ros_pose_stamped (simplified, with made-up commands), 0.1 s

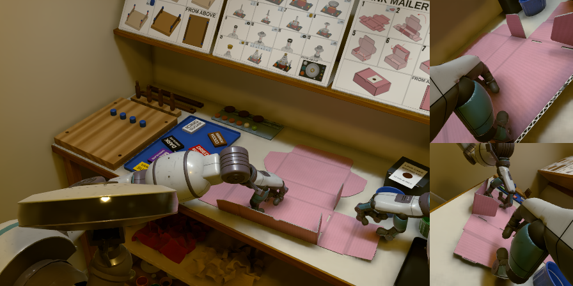R 844 -314 871, 1 31 -95, 2 95 31, 11, tips 25 38 130, 25 84 135, 8 54 93. L 806 -7 822, 2 -3 -100, -96 29 -3, 26, tips 24 -26 133, 25 -91 135, 8 -54 93. Base. Camera -223 -468 1852, 69 44 -57, 54 -84 0
right_pose: {position: {x: 0.8436, y: -0.3137, z: 0.8711}, orientation: {x: 0.012, y: 0.988, z: 0.154, w: 0.005}}
right_gripper: {position: 0.0110}
right_thumb: {thumb_x: 0.0249, thumb_y: 0.0376, thumb_z: 0.1304}
right_index: {index_x: 0.0255, index_y: 0.0839, index_z: 0.1350}
right_middle: {middle_x: 0.0083, middle_y: 0.0541, middle_z: 0.0926}
left_pose: {position: {x: 0.8061, y: -0.0072, z: 0.8217}, orientation: {x: 0.595, y: -0.804, z: 0.017, w: 0.001}}
left_gripper: {position: 0.0258}
left_thumb: {thumb_x: 0.0242, thumb_y: -0.0263, thumb_z: 0.1331}
left_index: {index_x: 0.0246, index_y: -0.0908, index_z: 0.1349}
left_middle: {middle_x: 0.0084, middle_y: -0.0542, middle_z: 0.0926}
base: {forward: 0.0000, left: 0.0000, turn_left: 0.000}

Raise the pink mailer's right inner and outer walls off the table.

right_pose: {position: {x: 0.8473, y: -0.3280, z: 0.8429}, orientation: {x: 0.012, y: 0.991, z: 0.135, w: 0.004}}
right_gripper: {position: 0.0151}
right_thumb: {thumb_x: 0.0239, thumb_y: 0.0326, thumb_z: 0.1324}
right_index: {index_x: 0.0251, index_y: 0.0838, index_z: 0.1349}
right_middle: {middle_x: 0.0083, middle_y: 0.0541, middle_z: 0.0919}
left_pose: {position: {x: 0.8079, y: -0.0061, z: 0.7997}, orientation: {x: 0.592, y: -0.806, z: 0.008, w: 0.003}}
left_gripper: {position: 0.0265}
left_thumb: {thumb_x: 0.0230, thumb_y: -0.0278, thumb_z: 0.1351}
left_index: {index_x: 0.0235, index_y: -0.0942, index_z: 0.1381}
left_middle: {middle_x: 0.0085, middle_y: -0.0542, middle_z: 0.0927}
